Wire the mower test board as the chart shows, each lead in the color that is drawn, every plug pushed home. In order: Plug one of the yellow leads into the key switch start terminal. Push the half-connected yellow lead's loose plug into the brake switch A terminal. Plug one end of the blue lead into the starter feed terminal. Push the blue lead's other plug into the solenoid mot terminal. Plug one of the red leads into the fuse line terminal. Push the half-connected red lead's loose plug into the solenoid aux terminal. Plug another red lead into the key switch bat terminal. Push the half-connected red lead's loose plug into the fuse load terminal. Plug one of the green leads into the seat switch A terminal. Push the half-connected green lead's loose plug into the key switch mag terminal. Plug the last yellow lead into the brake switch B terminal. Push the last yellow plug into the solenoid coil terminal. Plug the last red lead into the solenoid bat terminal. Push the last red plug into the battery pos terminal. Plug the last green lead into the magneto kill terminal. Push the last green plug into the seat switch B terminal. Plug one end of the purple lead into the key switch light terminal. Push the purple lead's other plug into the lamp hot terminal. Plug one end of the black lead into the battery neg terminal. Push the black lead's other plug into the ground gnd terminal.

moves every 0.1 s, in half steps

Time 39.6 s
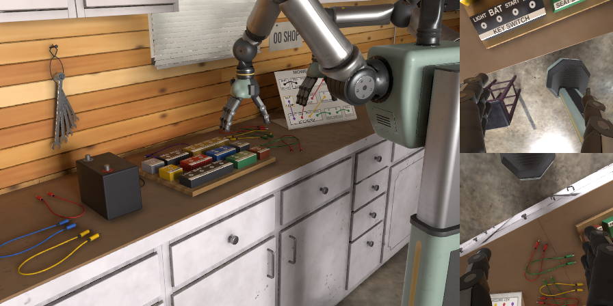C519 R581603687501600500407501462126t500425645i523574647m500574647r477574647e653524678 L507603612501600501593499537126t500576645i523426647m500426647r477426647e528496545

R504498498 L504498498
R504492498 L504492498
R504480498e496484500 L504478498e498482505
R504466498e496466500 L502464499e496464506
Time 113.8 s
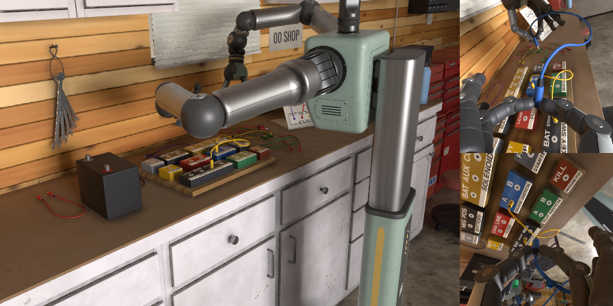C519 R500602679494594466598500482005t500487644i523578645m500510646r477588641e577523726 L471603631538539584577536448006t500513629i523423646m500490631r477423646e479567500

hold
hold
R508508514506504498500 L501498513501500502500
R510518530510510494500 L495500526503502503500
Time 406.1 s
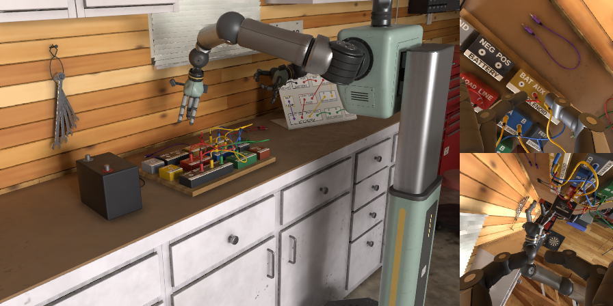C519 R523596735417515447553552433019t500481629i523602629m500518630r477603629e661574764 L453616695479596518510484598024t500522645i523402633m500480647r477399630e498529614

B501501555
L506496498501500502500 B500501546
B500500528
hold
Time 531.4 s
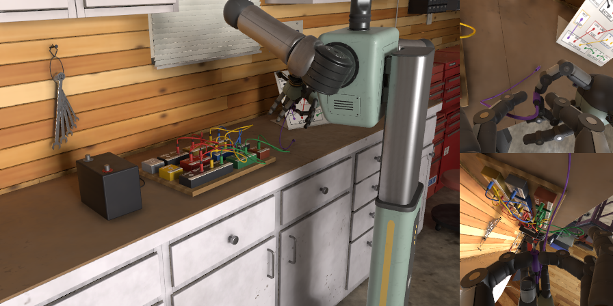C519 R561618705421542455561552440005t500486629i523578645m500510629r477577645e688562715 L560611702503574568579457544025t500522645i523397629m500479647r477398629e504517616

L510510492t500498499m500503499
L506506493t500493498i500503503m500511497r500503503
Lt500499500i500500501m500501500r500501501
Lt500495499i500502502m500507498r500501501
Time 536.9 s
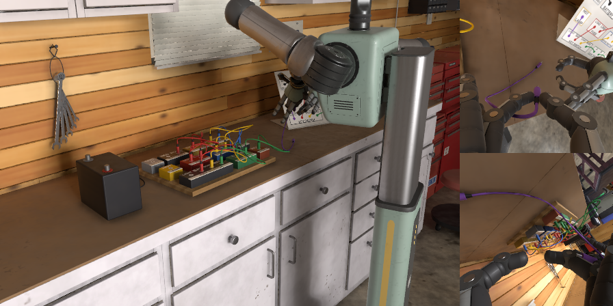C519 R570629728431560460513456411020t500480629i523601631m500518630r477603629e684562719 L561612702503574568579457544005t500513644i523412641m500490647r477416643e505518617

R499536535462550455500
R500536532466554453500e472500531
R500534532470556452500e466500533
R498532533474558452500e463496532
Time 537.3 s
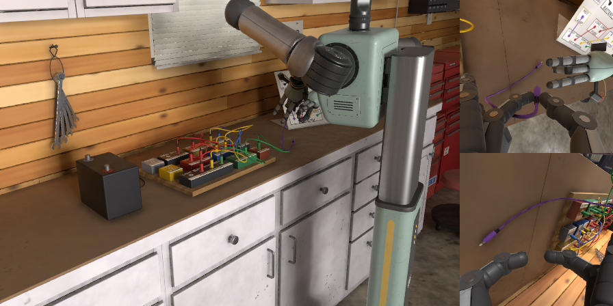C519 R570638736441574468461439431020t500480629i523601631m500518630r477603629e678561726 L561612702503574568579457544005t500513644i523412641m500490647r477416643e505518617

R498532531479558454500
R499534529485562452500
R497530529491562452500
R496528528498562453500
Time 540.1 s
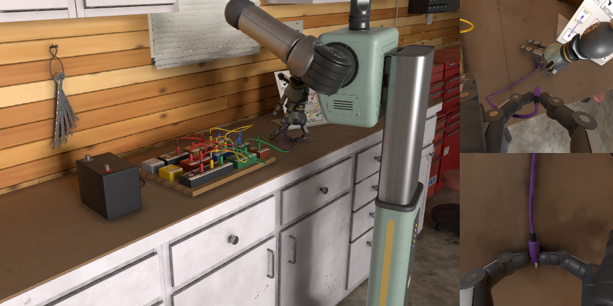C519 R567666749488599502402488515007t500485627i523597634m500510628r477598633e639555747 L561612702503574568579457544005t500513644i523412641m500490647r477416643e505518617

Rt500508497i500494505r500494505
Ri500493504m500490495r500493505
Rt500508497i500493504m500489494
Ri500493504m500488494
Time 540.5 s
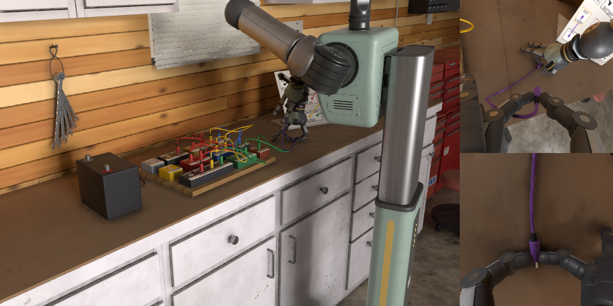C519 R567666749488599502402488515005t500487627i523589639m500510629r477589640e639555747 L561612702503574568579457544005t500513644i523412641m500490647r477416643e505518617

Ri500493504m500487493
Ri500493504
Ri500493503
L498498496500498500500
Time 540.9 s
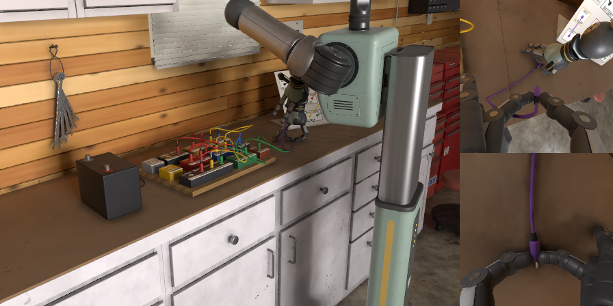C519 R567666749488599502402488515005t500487628i523583643m500510629r477586642e639555747 L561612702503574568579457544005t500513644i523412641m500490647r477416643e505518617

R501492497 L491498489497490497500
R501482497 L478500479491482495500
R500466494498500501500 L459500463486466493500
R494452491496500502500 L442500448482452488500
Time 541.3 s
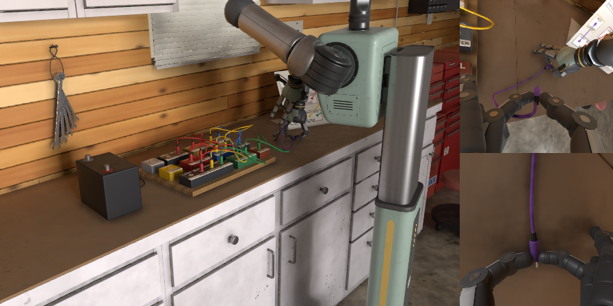C519 R567664749488599502402488515005t500487628i523579644m500510629r477586642e641555746 L557613699498577564572457554005t500513644i523412641m500490647r477416643e505516616

R482438483490500508500 L426502435479440487500
R470428473483500516500 L409504425476430488500
R456422462475500523500 L402504419477428490500e493482477
R444422452467500531500 L401506417479430491500e487486473
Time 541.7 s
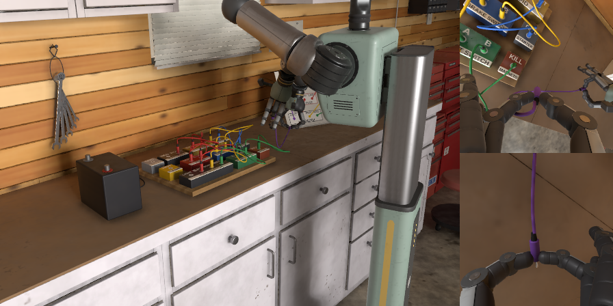C519 R560647744477597489404479517005t500487628i523579644m500510629r477586642e647554744 L536614682478588543528464589005t500513644i523412641m500490647r477416643e503512611

R432422444464500534500 L400506418482434492500
R426426440463500532500 L399506416484440493500
R422430437465500531500 L396506415486448493500
R419432434465502531500 L394508414488452492500e464492433
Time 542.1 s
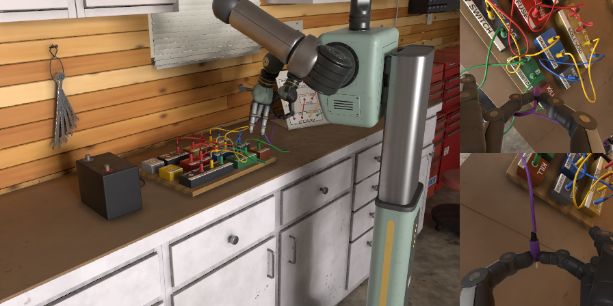C519 R544631731455582465411462525005t500487628i523579644m500510629r477586642e649553744 L513616664469593519484475595005t500513644i523412641m500490647r477416643e494512600

R417436430468502528500 L396506415489458489500e471482423
R419442429472502527500 L399504416492464486500e464496413
R417446430476504525500i500499501m500486491r500503498 L399506416492470481500e459514404
R412450428477506522500 L394506416491474478500e458526403
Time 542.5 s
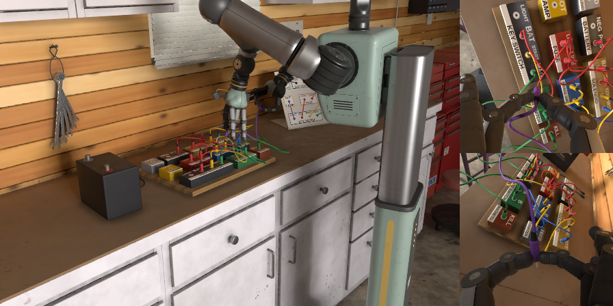C519 R525618716440563451420452536005t500487628i523579644m500510629r477586642e644553745 L490617646476597505455485588005t500513644i523412641m500490647r477416643e486512580

R408456423477506522500 L394506414492480475500e463536403
R408462423479508522500 L396510415492484475500
R407468421480510521500e425508513 L409518425492490475500
R410474422482510520500e415510509 L428526441495494478500
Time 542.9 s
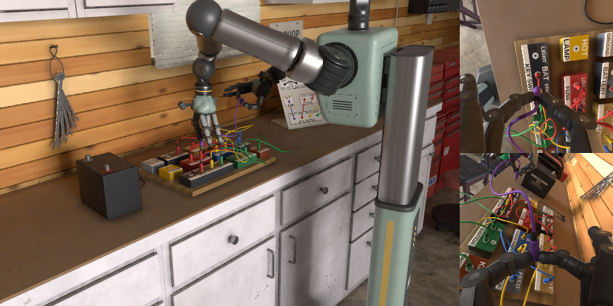C519 R505609699429545446430447548005t500487628i523578645m500510629r477586642e630554748 L468620628495600497443500582005t500513644i523412641m500490647r477415643e480519562

R407482421483512522500e409526505 L450540458497496486500
R408490423483516522500e404538498 L470552475497498493500
R417496430485516521500e408544492 L487554488498498496500
R432502439488514518500e419544488 L498550496
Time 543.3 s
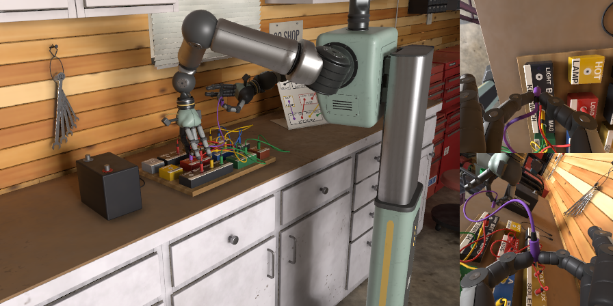C519 R485606683419527448443444560005t500487628i523578645m500510629r477586642e611560748 L460631622504600495441506581005t500513644i523412641m500490647r477415643e477526561

R451504453491510515500e436536487 L504540498
R469502472493508509500 L504524498e493524505
R486502486 L504508498e494518502
R498502494499502503500
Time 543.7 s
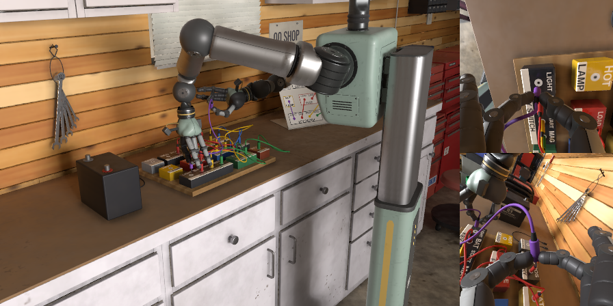C519 R476607676415519452450444566005t500487628i523578645m500510629r477586642e601566746 L460637622504600495441506581005t500513644i523412641m500490647r477415643e476530561

hold
R504500498
hold
R502498499
R503498501 L502498499
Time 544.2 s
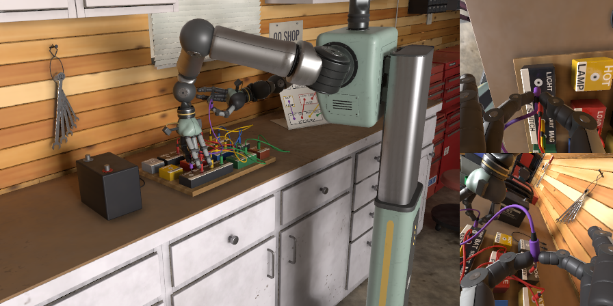C519 R476607676414518452451444566005t500487628i523578645m500510629r477586642e601566746 L460637622504600495441506581005t500513644i523412641m500490647r477415643e476530561

L503498501
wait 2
R502498499
hold
L501500497
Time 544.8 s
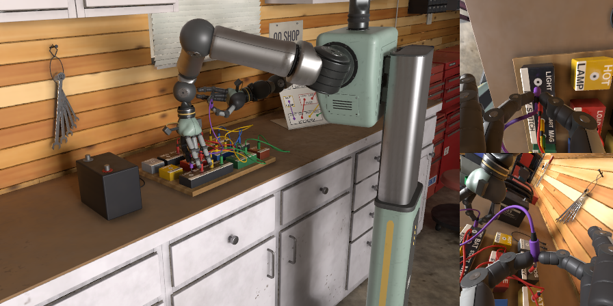C519 R477607677414518452451444566005t500487628i523578645m500510629r477586642e602566746 L460637622504600495441506581005t500513644i523412641m500490647r477415643e476530561

L501502497
L500506496
L500508496
L500508496503500501500
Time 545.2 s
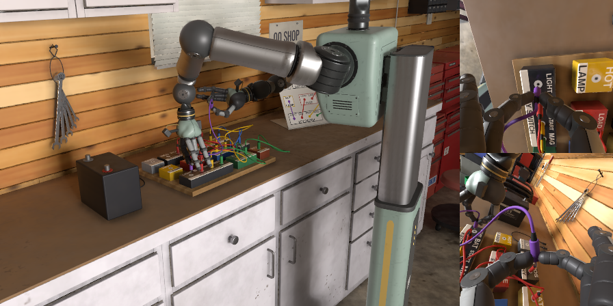C519 R477607677414518452451444566005t500487628i523578645m500510629r477586642e602566746 L460639622503600495441506581005t500513644i523412641m500490647r477415643e476531561

L501508497
L501510497
L502510499
L502508499
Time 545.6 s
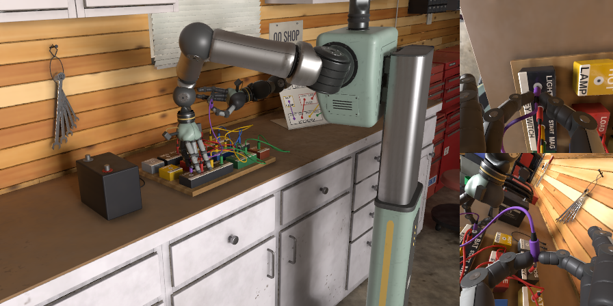C519 R477607677414518452451444566005t500487628i523578645m500510629r477586642e602566746 L460641622503600496441505581005t500513644i523412641m500490647r477415643e475533561

Rt500507498m500486490 L502508499
L502512499e495522504
L501514497e494528502
L501514497e496520502
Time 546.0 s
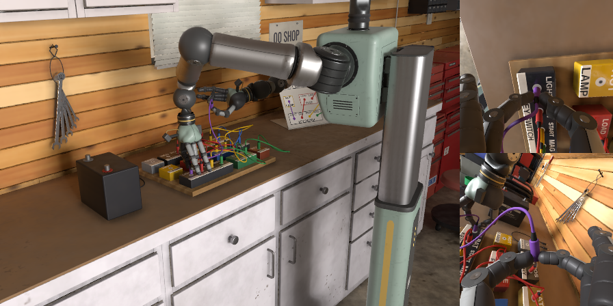C519 R477607677414518452451444566005t500487628i523578645m500510629r477586642e602566746 L459642622503600496441505581005t500512644i523412641m500490646r477415643e475535560

L503514497e497516503
L503516497
L503518497
hold
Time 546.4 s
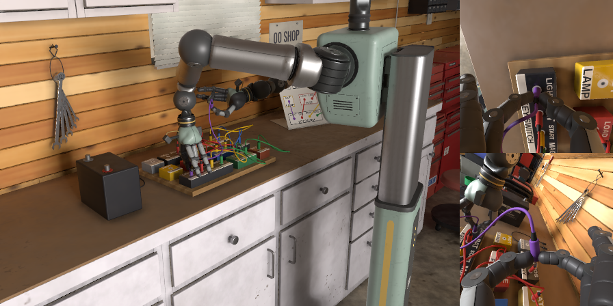C519 R477607677414518452451444566005t500487628i523578645m500510630r477587642e601566746 L460644622503600496441505581005t500512644i523412641m500490646r477415643e474537560

hold
L503506497t500482491i500499500m500528484r500497498
L501502497t500494498m500510496r500499499
L501498497t500501500m500500501r500499500
L503496497m500501500
L500494496t500501500i500502501m500500499r500498499
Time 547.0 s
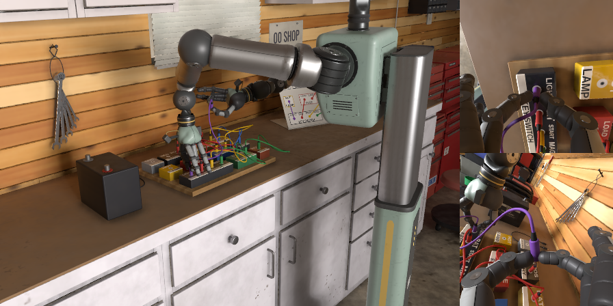C519 R477607677414518452451444567005t500487628i523578645m500510630r477587642e602566746 L459644622503600496441505581008t500513644i523412640m500488648r477416643e474537560

L497490493t500501500m500500499
L489480489t500503500i500500501m500497499r500498499
L483468485t500507500i500494497m500493500r500493496
L478452483500504500500t500507500i500489492m500492500r500493495
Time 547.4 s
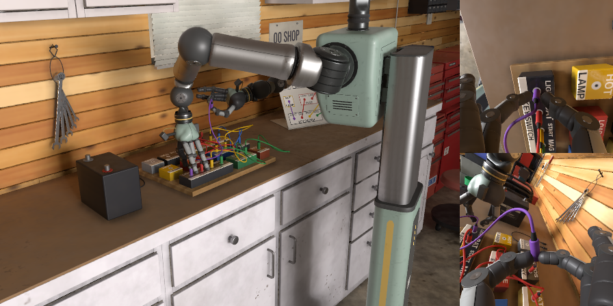C519 R477607677414518452451444566005t500487628i523578645m500510630r477587642e602566746 L457640620503600496441505581014t500517645i523411640m500485647r477413641e475535558

L476436484503508501500t500505500i500489492m500495500r500489492
L481420497508518503500r500493494
L492406512513532505500i500494495m500499500r500494495
L505398533518546508500r500494495e520448479
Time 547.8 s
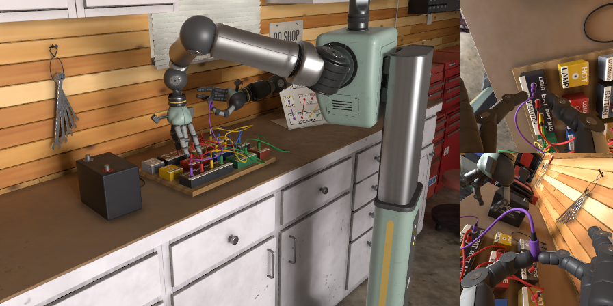C519 R476607677414518452451444566005t500487628i523578645m500510630r477587642e602566746 L452623620501600502454499589023t500521645i523401633m500480647r477405635e478527552

L515396552522558511500i500496497r500493494e521448483
L523402566524564516500r500494495e520456490
L527408576525566520500
R502498499 L530418583524568522500
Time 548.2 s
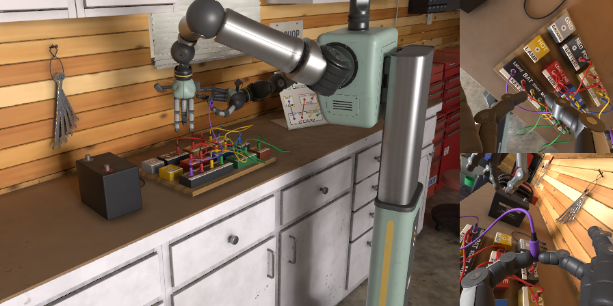C519 R477607677414518452451444566005t500487628i523578645m500510630r477587642e602566746 L457601634494598521500479598024t500521645i523399631m500480647r477398630e482516548

L534426590522568528500i500498498
L539438594522566532500
L542448602523566534500
L543466601519560536500e504486537
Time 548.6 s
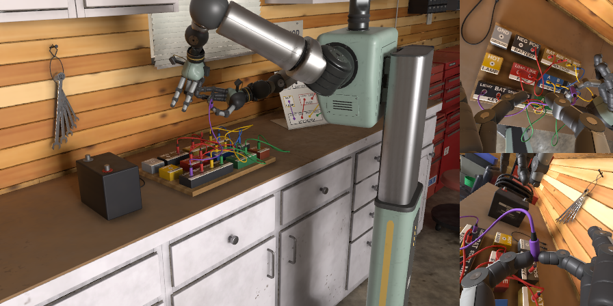C519 R477607677414518452451444566005t500487628i523578645m500510630r477587642e602566746 L464587656488591541553471580024t500521645i523399631m500480647r477398629e484511552

L545480598517556536500e503488544
L541496580515544531500
L535508559512532523500
L524516531508520514500
